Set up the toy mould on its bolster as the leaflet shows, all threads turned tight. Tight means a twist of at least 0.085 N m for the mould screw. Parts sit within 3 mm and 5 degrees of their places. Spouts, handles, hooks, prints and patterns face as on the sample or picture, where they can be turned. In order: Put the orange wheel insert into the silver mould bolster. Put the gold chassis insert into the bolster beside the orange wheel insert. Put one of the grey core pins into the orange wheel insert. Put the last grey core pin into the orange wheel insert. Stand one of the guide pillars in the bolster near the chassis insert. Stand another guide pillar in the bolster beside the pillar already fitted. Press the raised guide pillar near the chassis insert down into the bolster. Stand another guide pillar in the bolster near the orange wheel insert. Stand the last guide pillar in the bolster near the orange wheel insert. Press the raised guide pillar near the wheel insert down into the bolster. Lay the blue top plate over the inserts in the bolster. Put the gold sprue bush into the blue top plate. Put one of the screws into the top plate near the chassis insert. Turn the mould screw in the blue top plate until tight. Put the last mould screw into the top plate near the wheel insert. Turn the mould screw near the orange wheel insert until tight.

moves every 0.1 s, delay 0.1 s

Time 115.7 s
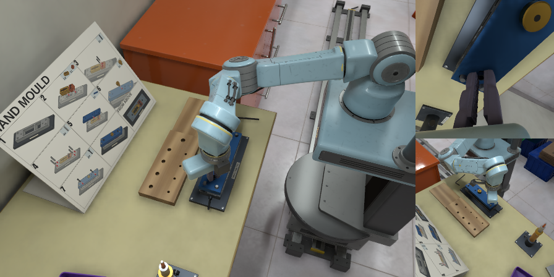C551 R502681364501600500596500528008e521659438

R500501498501553500500e498479505
R499501498500554500500
R499501498500554499500e499478505
R499501498501553499500
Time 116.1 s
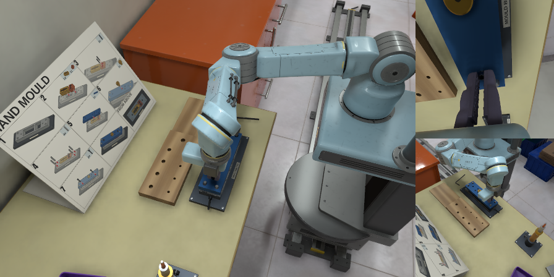C551 R502681363500600500586500450007e521649440

R498501498501553500500e500476502
R498501499500553500500
R498501499500552500500e501478501
R498501500500554499500
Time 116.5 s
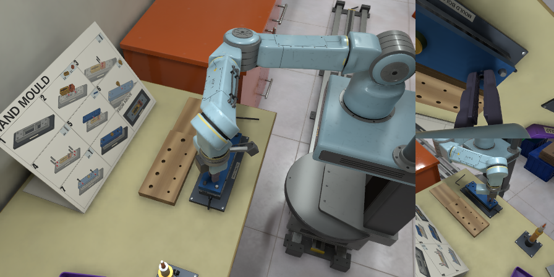C551 R501681363500600500524500403007e521638441

R498501500500553499500e503474501
R498501500501553500500e503477499
R498501501501553500500
R499501501500554499500e504476498
